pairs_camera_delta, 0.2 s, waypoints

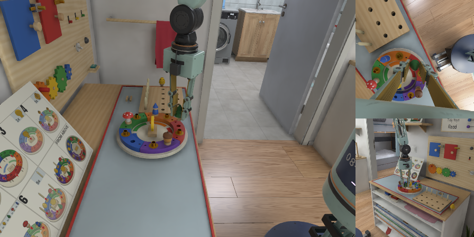R 6 -27 906, -7 84 54, 84 34 -42, 36. Base. Camera 557, 6 -85 -52

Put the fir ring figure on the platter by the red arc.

position x=+0 y=+9 z=-4 rotation rx=-1.1 ry=+0.1 rz=-0.3 grip=-9 | base forward=+0 left=+0 turn_left=+0.0
